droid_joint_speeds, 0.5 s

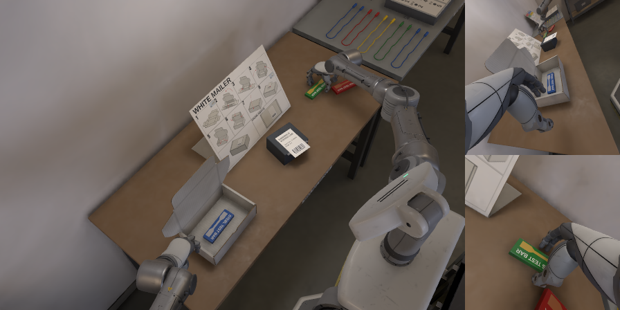R joints 29 66 -30 48 89 -41 -20, 609 -772 20, 1 0 -100, 99 -14 1, 61, tips 12 12 134, 26 90 135, 7 90 135, -11 44 71. L joints 84 77 -103 129 86 -21 -5, 529 186 162, 1 -6 -100, -32 95 -6, 62, tips 12 -12 134, 26 -90 136, 7 -90 136, -11 -43 71. Torso joints 753. Base. Camera 96 428 1376, 37 -43 -82, -81 -58 -7

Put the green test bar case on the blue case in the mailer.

[0.01, -0.02, 0.00, -0.03, 0.00, 0.00, -0.02, 0.52, 0.003, 0.016, 0.000, 0.000, -0.015, 0.000, 0.000, -0.013, 0.000, 0.000, 0.000, 0.000, 0.00, 0.00, 0.00, 0.00, 0.00, 0.00, 0.00, 0.41, 0.000, 0.000, 0.000, 0.000, 0.000, 0.000, 0.000, 0.000, 0.000, 0.000, 0.000, 0.000, 0.000, 0.000, 0.000, 0.000]
